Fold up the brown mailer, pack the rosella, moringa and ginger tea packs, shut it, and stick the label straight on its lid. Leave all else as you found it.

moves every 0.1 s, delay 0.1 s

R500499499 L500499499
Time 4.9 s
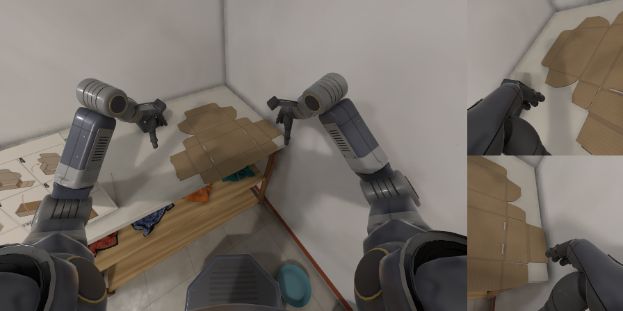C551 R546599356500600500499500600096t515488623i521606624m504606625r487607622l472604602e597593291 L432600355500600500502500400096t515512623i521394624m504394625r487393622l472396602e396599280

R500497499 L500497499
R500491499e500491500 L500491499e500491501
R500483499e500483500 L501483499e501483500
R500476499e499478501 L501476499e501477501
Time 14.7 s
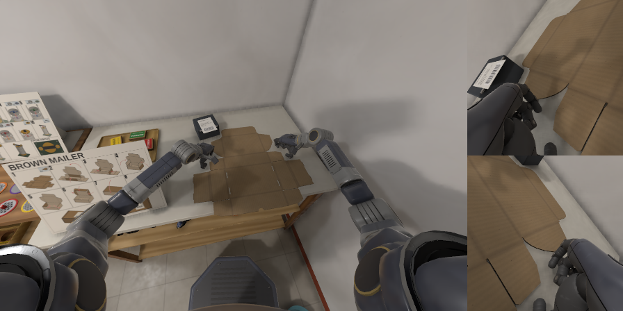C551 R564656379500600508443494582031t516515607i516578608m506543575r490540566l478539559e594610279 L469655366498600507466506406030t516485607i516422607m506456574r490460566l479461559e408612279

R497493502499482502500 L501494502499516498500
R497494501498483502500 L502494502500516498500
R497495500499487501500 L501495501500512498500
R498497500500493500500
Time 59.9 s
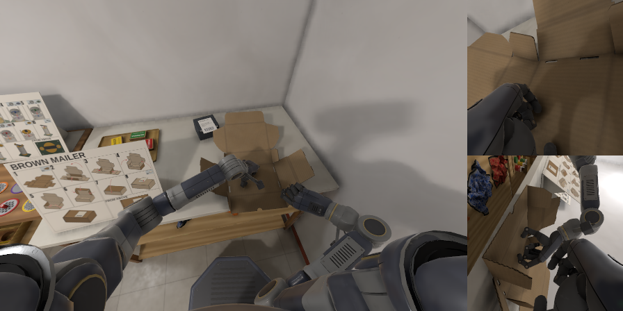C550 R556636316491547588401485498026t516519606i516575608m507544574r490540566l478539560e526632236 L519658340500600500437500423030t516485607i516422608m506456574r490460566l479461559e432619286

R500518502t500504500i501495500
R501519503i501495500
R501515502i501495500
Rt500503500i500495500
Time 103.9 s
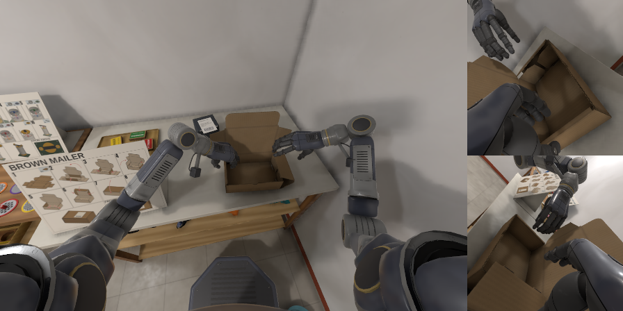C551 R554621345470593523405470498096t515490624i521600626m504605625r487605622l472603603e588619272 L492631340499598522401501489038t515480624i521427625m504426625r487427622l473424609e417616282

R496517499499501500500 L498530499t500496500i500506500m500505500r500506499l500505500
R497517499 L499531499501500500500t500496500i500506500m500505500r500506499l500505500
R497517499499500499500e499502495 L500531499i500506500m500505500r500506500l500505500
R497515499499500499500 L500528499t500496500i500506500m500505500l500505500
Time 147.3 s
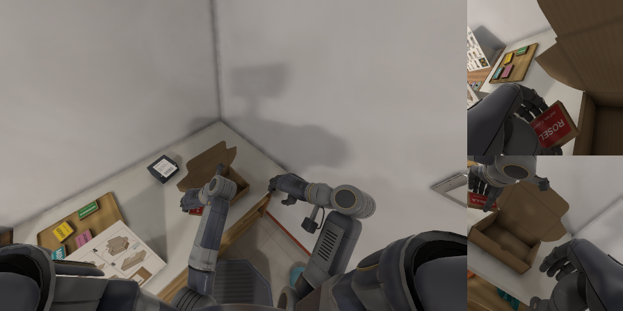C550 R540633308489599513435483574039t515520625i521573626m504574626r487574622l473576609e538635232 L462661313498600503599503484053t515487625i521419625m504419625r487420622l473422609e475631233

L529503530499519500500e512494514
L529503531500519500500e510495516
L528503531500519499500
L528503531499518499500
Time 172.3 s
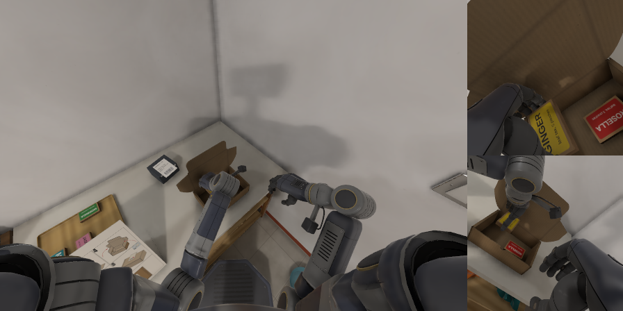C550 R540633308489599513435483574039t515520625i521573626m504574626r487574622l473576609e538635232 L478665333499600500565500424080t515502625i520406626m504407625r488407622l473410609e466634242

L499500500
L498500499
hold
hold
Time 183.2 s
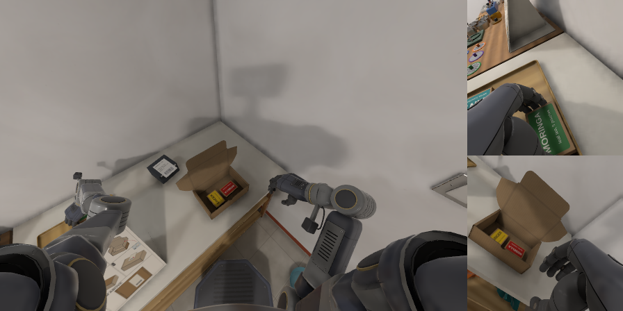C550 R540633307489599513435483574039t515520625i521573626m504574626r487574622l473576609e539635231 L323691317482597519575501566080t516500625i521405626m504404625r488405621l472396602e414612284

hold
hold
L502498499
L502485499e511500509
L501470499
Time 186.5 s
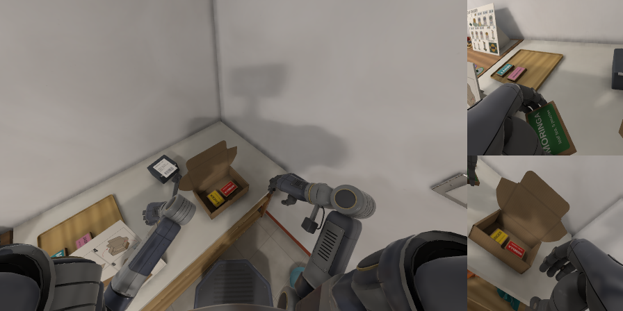C550 R540633308489599513435483574039t515520625i521573626m504574626r487574622l473576609e539635232 L433659305495595531600504503080t515500625i521405626m504405625r488405621l472396602e422632228

L548502499499517500500
L545503510499518500500
L540503519498518500500
L536503525498518499500
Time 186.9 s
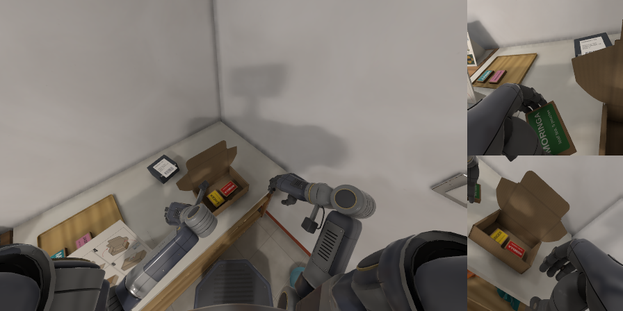C550 R540633308489599513435483574039t515520625i521573626m504574626r487574622l473576609e539635232 L453660307502596529597505477080t515500625i521405626m504405625r488405621l472396602e424633232

L533504530499518499500
L531504534499519499500
L531504535499519499500t501488500
L530504536499518499500
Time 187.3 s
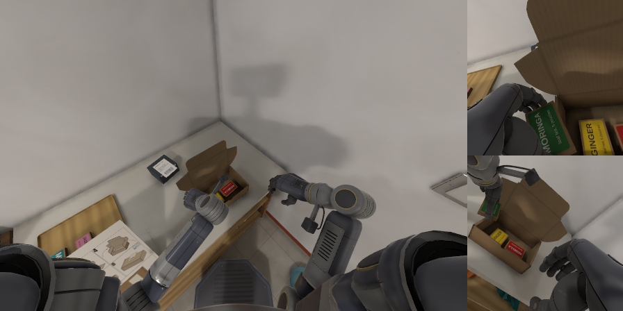C550 R540633308489599513435483574039t515520625i521573626m504574626r487574622l473576609e538635232 L469662320511596524587503451080t515500625i521405626m504405625r488405621l472396602e438636234

L530504536499518499500
L528503534500517499500
L526503531500516499500
L519502524500512499500e527495509
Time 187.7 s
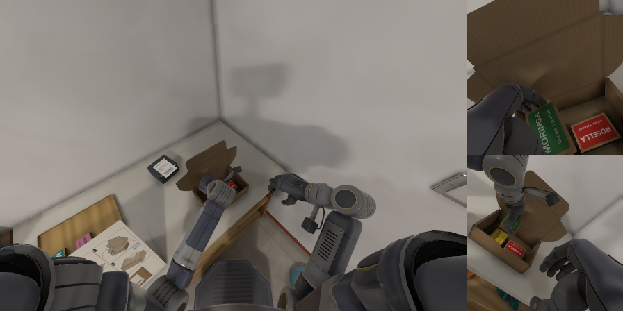C550 R540633308489599513435483574039t515520625i521573626m504574626r487574622l473576609e538635231 L482664335518597518571500429080t516499624i521405626m504405625r488405621l472396602e456636238

L508500512
hold
hold
hold
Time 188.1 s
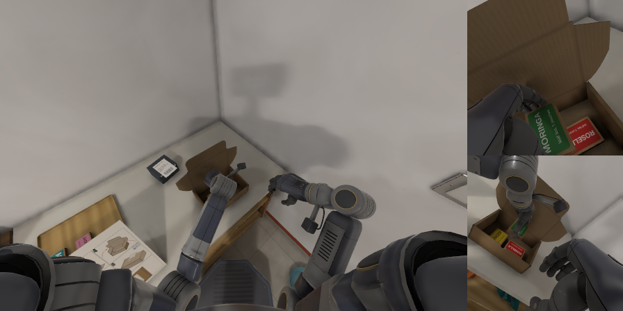C551 R540633307489599513435483574039t515520625i521573626m504574626r487574622l473576609e538635231 L486665340519597517565500424080t516499624i521405626m504405625r488405621l472396602e463635240

Lt499489501r500502500
hold
L499501499
hold
hold
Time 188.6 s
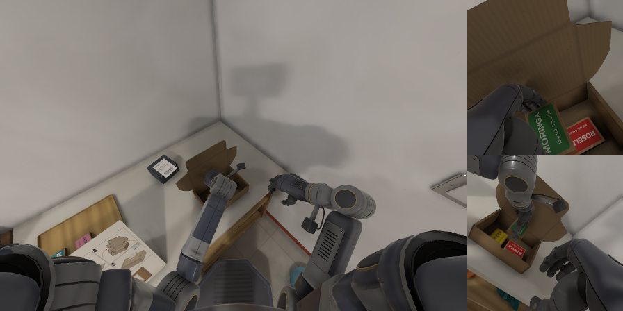C550 R540633308489599513435483574039t515520625i521573626m504574626r487574622l473576609e538635231 L486665340520597517565500424080t516500624i521405626m504405625r488405621l472396602e463635240

hold
L499511499500501500500
L498523500
L497530501500501500500
L498532501
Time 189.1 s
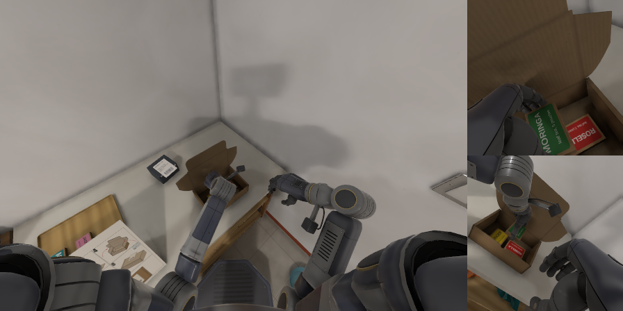C550 R540633308489599513435483574039t515520625i521573626m504574626r487574622l473576609e538635232 L485670340520597517565500424080t515500624i521405626m504405625r488405621l472396602e461635240

L499531500500501500500
L499527500
L499521500501501500500
L499516499
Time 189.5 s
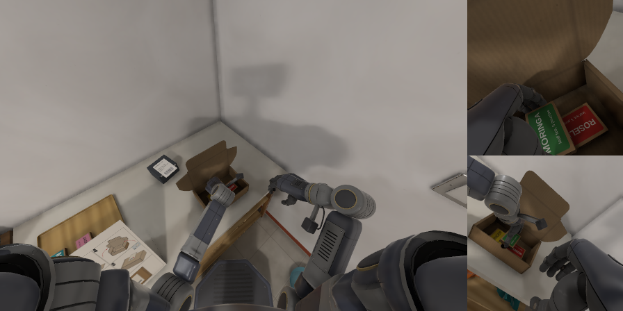C550 R540633308489599513435483574039t515520625i521573626m504574626r487574622l473576609e538635231 L485684341520597516564500423080t515500624i521405626m504405625r488405621l472396602e459636239

L499509499
hold
hold
hold
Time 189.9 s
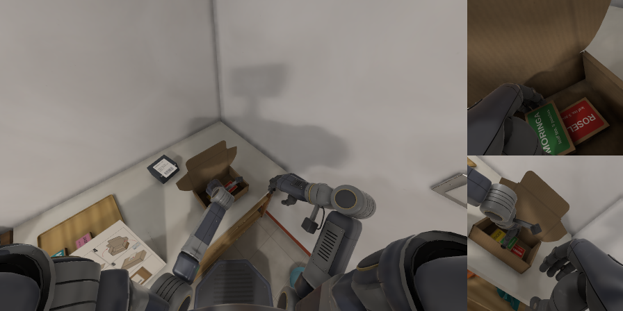C550 R540633308489599513435483574039t515520625i521573626m504574626r487574622l473576609e538635232 L485688341520597517563501422080t516500624i521405626m504405625r488405621l472396602e458636239

Lt500494500i500503500m500502500r500501500
Lt500499500i500500501m500500501r500500501
Lt500501500i500498500m500498500r500498500
Lt500502500i500497500m500497500r500497500
Lt500503501i500497500m500496500r500496500
Lt500508500i500493499m500493500r500492500
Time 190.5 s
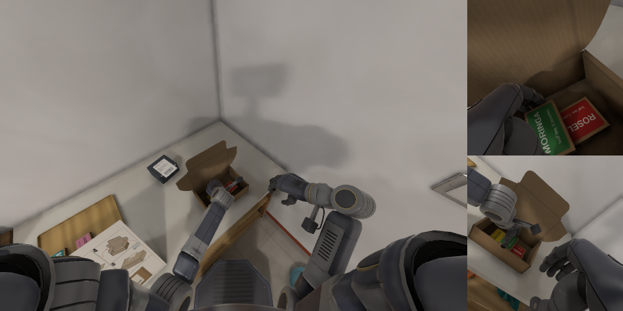C550 R540633308489599513435483574039t515520625i521573626m504574626r487574622l473576609e538635232 L485688341520597517563500422084t516502624i521403626m504403625r488403621l472396602e458636239

Lt500509499i500494499m500492500r500491500
Li500496499r500494500
Li500498499
hold
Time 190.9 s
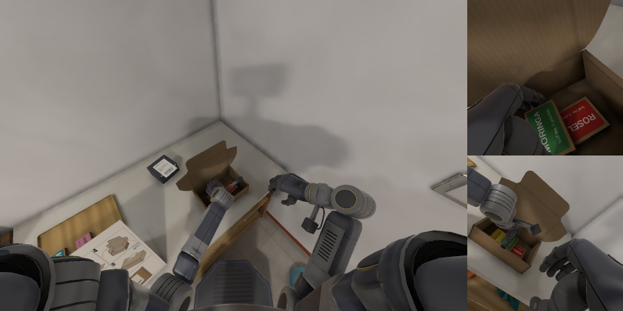C550 R540633308489599513435483574039t515520625i521573626m504574626r487574622l473576609e538635231 L485688341520597517563500422096t516511623i521396625m504394626r488393622l472396602e458636239

hold
hold
hold
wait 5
L500492499
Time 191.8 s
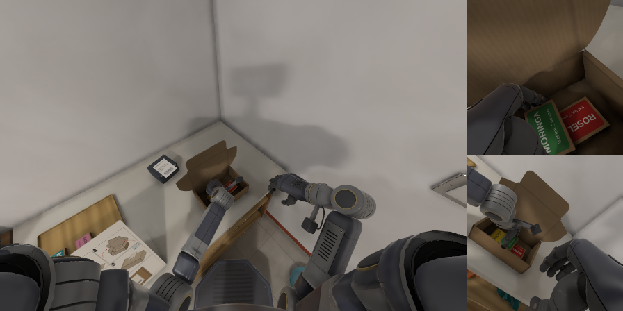C550 R540633308489599513435483574039t515520625i521573626m504574626r487574622l473576609e538635231 L485688341520597517563500422096t516512623i521398625m504394625r488393622l472396602e458636239

L500477499
L499464498500501500500
L498457496500503501500
L494458493501507502500
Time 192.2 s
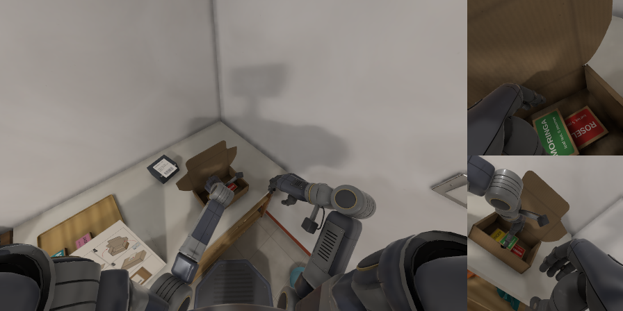C550 R540633308489599513435483574039t515520625i521573626m504574626r487574622l473576609e538635231 L484677341520597516562500422096t516512623i521398625m504394625r488393622l472396602e458636239

L490464488502512502500
L487472485502516503500
L486479484502517504500
L487483484502517504500
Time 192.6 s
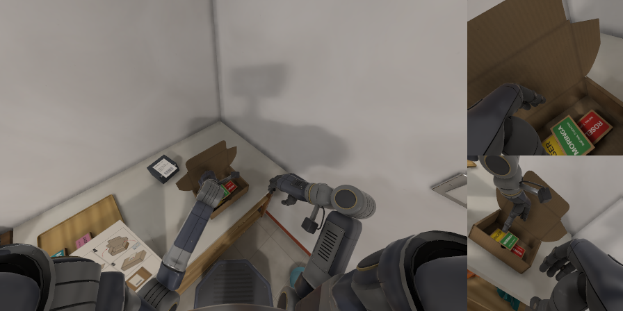C550 R540633308489599513435483574039t515520625i521573626m504574626r487574622l473576609e538635231 L480662336519597515546505411096t516512623i521398625m504394625r488393622l472396602e450637237

L487484485502517503500
L487485485502517503500
L487485485502516503500e467495491
L487485484502516504500e467493491
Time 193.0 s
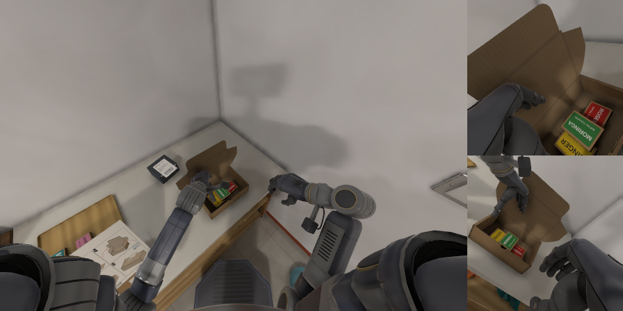C550 R540633308489599513435483574039t515520625i521573626m504574626r487574622l473576609e538635232 L474656329517598514521510403096t516512623i521398625m504394625r488393622l472396602e437636232

L487485484503517504500
L487485484502517503500
L487485484502517503500
L488485484502517503500
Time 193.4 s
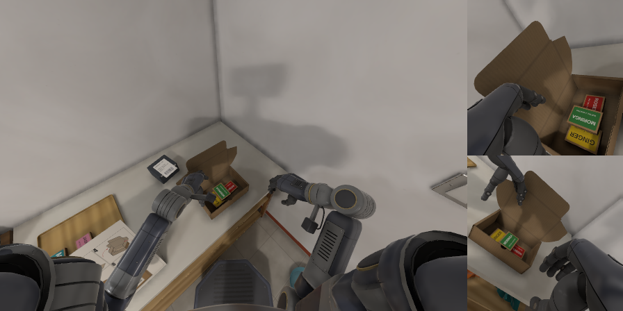C550 R540633308489599513435483574039t515520625i521573626m504574626r487574622l473576609e538635232 L469649322515598513495514401096t516512623i521398625m504394625r488393622l472396602e423632228

L488485484502516504500
L488485484502516504500e469483493
L487485484502517503500
L487485484502517503500
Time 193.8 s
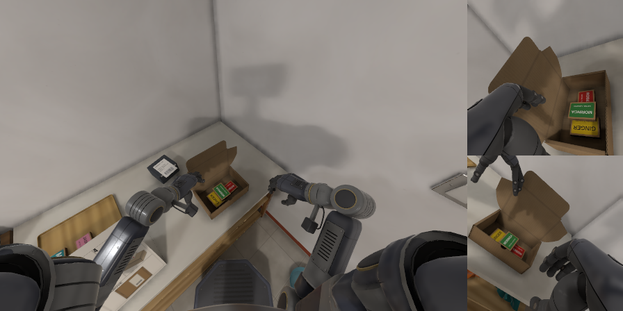C550 R540633308489599513435483574039t515520625i521573626m504574626r487574622l473576609e538635232 L463643316513598513469516406096t516512623i521398625m504394625r488393622l472396602e410626224

L488485484503517503500
L489485484502517504500
L488485484502517504500
L491488487502513502500
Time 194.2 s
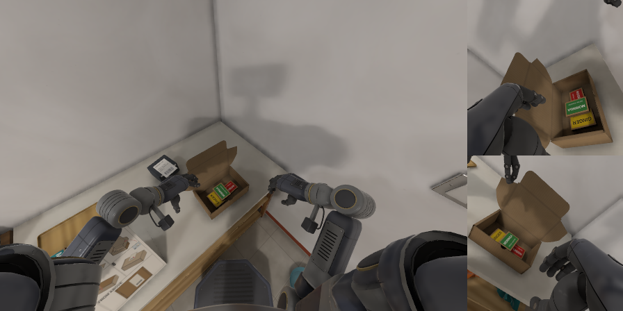C550 R540633308489599513435483574039t515520625i521573626m504574626r487574622l473576609e539635232 L457636309511599513445517418096t516512623i521398625m504394625r488393622l472396602e397615221

hold
L501499498500501500500
L502500499
hold
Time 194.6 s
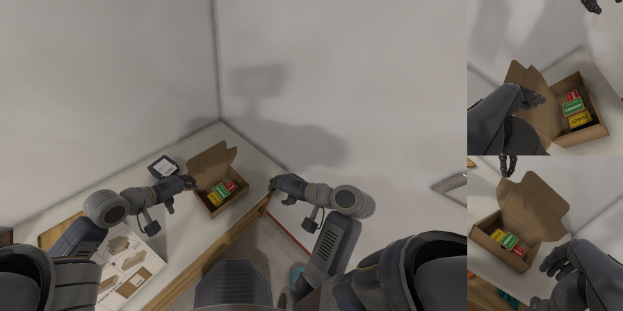C550 R540633308489599513435483574039t515520625i521573626m504574626r487574622l473576609e539635232 L455634307511598514438517423096t516512623i521398625m504394625r488393622l472396602e392609219

hold
hold
L501499499
L502499499
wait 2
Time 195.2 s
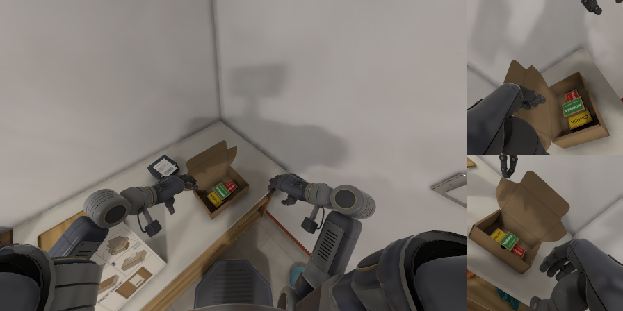C550 R540633308489599513435483574039t515520625i521573626m504574626r487574622l473576609e539635232 L456634307511598514438517423096t516512623i521398625m504394625r488393622l472396602e392610219

hold
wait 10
B494502507
B480505523
B466507539
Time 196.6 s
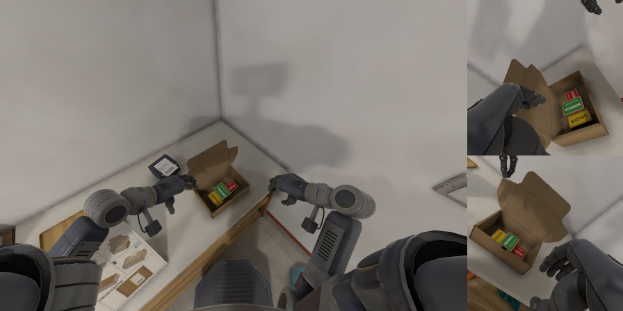C551 R540634307489599513435483574039t515520625i521573626m504574626r487574622l473576609e538635231 L455634307511599513438517423096t516512623i521398625m504394625r488393622l472396602e392610218

B461508545
B465508539
B479506524
L503502507
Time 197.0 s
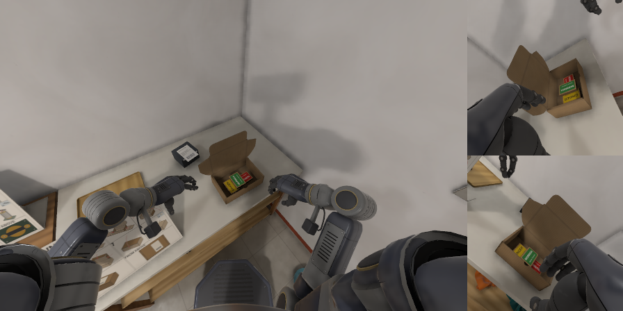C550 R540633308489598514435482574039t515520625i521573626m504574626r487574622l473576609e539635233 L456633307511598514438518423096t516512623i521398625m504394625r488393622l472396602e393609220

hold
hold
hold
hold
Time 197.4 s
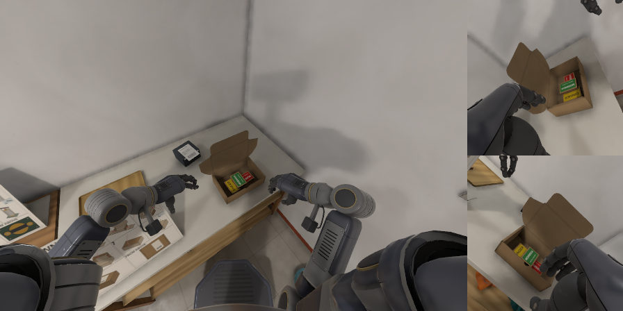C551 R540634307489599512435483574039t515520625i521573626m504574626r487574622l473576609e538635229 L455634307511599513438517423096t516512623i521398625m504394625r488393622l472396602e391610217

hold
hold
hold
hold
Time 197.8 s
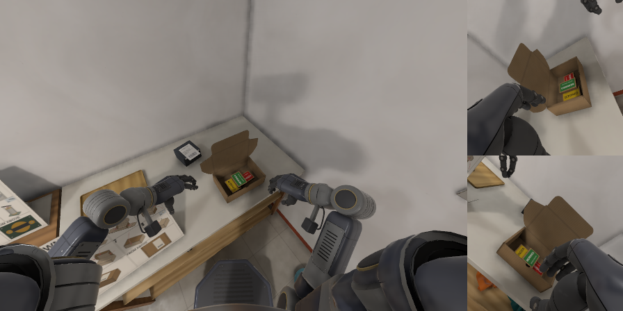C550 R540633308489598513435483574039t515520625i521573626m504574626r487574622l473576609e539635233 L456634308511598514438518423096t516512623i521398625m504394625r488393622l472396602e393610220

hold
hold
R500502497e500503500 L500502497e500503500
R500510498e500511500 L500510498e500511500
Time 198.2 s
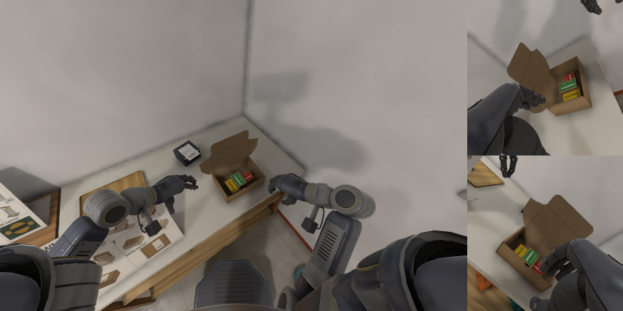C550 R540633308489599513435483574039t515520625i521573626m504574626r487574622l473576609e538635231 L456634307511598514438517423096t516512623i521398625m504394625r488393622l472396602e392609219

R501519499e499518500 L500518499e500518500
R501523500e498521499 L501523500e501521499
R501522500e498520499 L501522500e501521499
R501518499e502520501 L501517499e500520501
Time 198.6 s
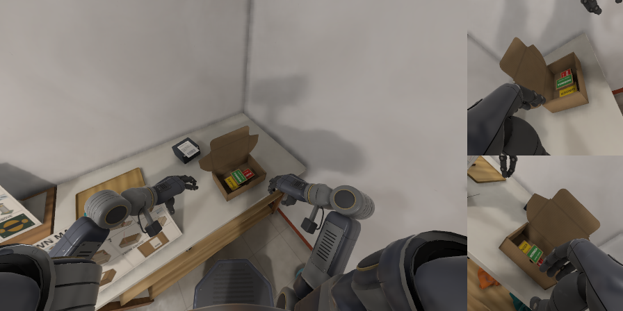C550 R540634308489599513435483574039t515520625i521573626m504574626r487574622l473576609e538634231 L456635307511598514438517423096t516512623i521398625m504394625r488393622l472396602e392609219

R501510498e505516502 L500510498e499514502
Re504507501 Le499505501
R500499499 L501499499
hold
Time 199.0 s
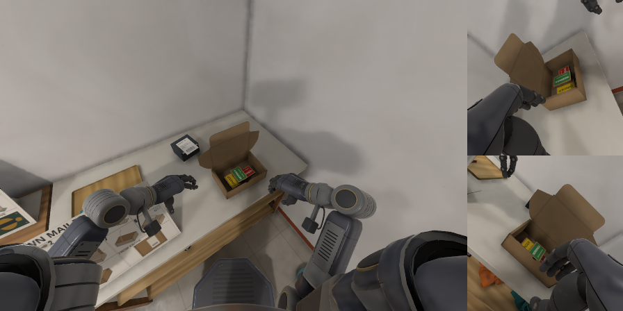C550 R540633308489599513435483574039t515520625i521573626m504574626r487574622l473576609e539635232 L455634307511598514438517423096t516512623i521398625m504394625r488393622l472396602e392610219

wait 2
R501500499
hold
Rt500497501i500505501m500501500r500499500
Rt500487502i501515502m500510501r501486493l501494499
Rt500476500i502524500m501521501r502470476l504476490
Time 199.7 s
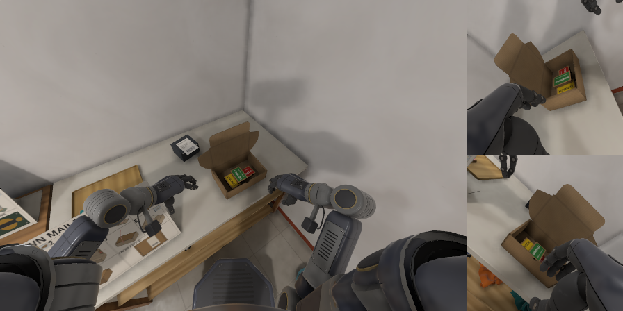C550 R540633308489599513435483574043t515518625i521577626m504575626r487573621l473576609e539635232 L455634307511598514438517423096t516512623i521398625m504394625r488393622l472396602e392610219

Rt500474497i502523498m502527499r502470457l507463469
Rt500481497i502516497m502522499r503484456l505474459
Ri501508498m501512499r501496472l502490464
Rl500499484
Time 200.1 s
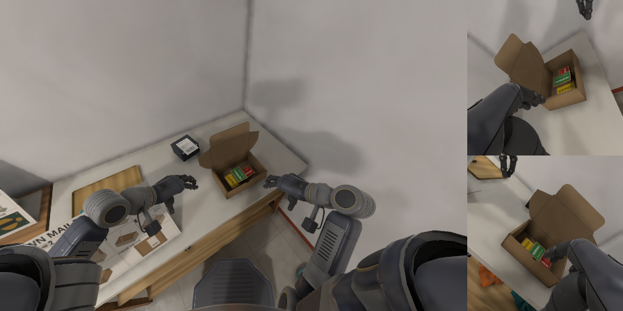C550 R540633308489599513435483574096t515491624i523602625m506602626r490540578l479539579e539635232 L455634307511598514438517423096t516512623i521398625m504394625r488393622l472396602e392610219

Rr500501497
Rr500500498l500500498
Rl501500498
hold
Rl500501499
hold
hold
Rl500500499
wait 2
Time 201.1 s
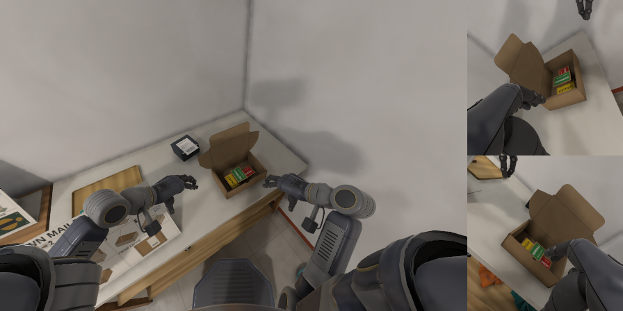C550 R540633308489599513435483574096t515488623i524606624m506606626r490540566l479539559e539635232 L455634307511598514438517423096t516512623i521398625m504394625r488393622l472396602e392610219

hold
L501501499
L501503499499498500500
L501505499498496499500e508507498
L502508498497495499500e513512497
L503511498496494499500e516515497
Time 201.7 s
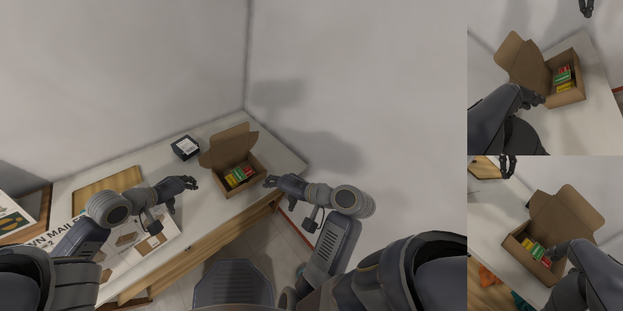C550 R540633308489599513435483574096t515488623i524606624m506606626r490540566l479539559e539635232 L456635307511599512441517421096t516512623i521398625m504394625r488393622l472396602e394611219

L505513499495492499500e520517498
L506514500495490499500e524519499
L508513502495489499500e528521500
L510512503495488498500e532522502
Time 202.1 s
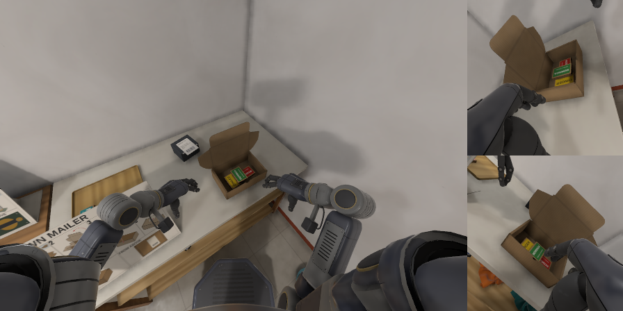C550 R540633308489599513435483574096t515488623i524606624m506606626r490540566l479539559e539635232 L457640307512599507449512415096t516512623i521398625m504394625r488393622l472396602e402619218

L511511505495487498500e535522505
L512508508495485498500e538522508
L513504512496484498500e541520512
L513500516497484498500e543518516
